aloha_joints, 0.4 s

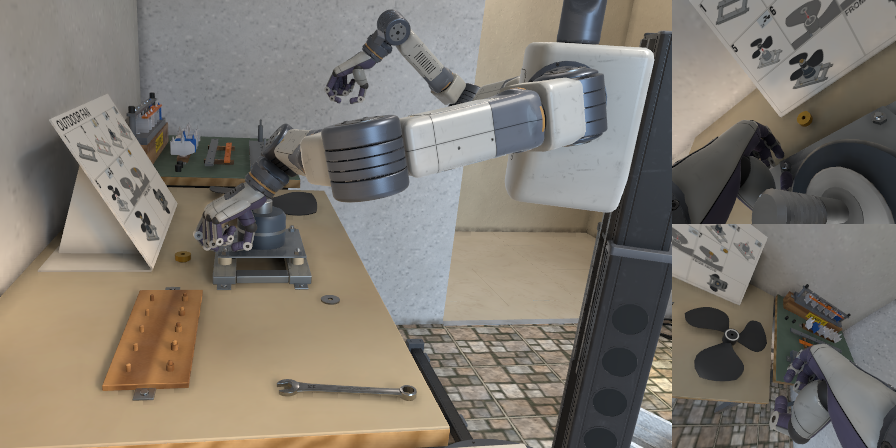R joints 61 57 -32 112 63 -97 34, 546 -314 258, 0 0 -100, 100 5 0, 10, tips 17 29 107, 17 65 108, 6 44 74, -10 40 66, -21 39 60. L joints 76 46 -91 101 40 -81 93, 603 247 34, 1 1 -100, -86 -51 -1, 10, tips 17 -29 106, 18 -65 107, 6 -43 74, -10 -40 66, -22 -39 59. Torso joints 663. Base. Camera 165 1128 414, 25 -92 -31, -96 -28 6
[1.319, 0.803, -1.581, 1.767, 0.695, -1.422, 1.618, 0.10, 0.017, -0.029, 0.106, 0.018, -0.065, 0.107, 0.006, -0.043, 0.074, -0.010, -0.040, 0.066, -0.022, -0.039, 0.059, 1.069, 1.001, -0.557, 1.952, 1.092, -1.687, 0.589, 0.11, 0.017, 0.029, 0.107, 0.017, 0.065, 0.108, 0.006, 0.044, 0.074, -0.010, 0.040, 0.066, -0.021, 0.039, 0.060, 0.663, 0.000, 0.000, 0.000]

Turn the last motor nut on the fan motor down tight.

[1.321, 0.801, -1.598, 1.761, 0.690, -1.408, 1.628, 0.06, 0.017, -0.034, 0.106, 0.018, -0.061, 0.108, 0.006, -0.043, 0.075, -0.010, -0.040, 0.066, -0.021, -0.039, 0.059, 1.069, 1.001, -0.557, 1.952, 1.091, -1.686, 0.589, 0.11, 0.017, 0.029, 0.107, 0.017, 0.065, 0.108, 0.006, 0.044, 0.073, -0.010, 0.040, 0.066, -0.021, 0.039, 0.060, 0.663, 0.000, 0.000, 0.000]
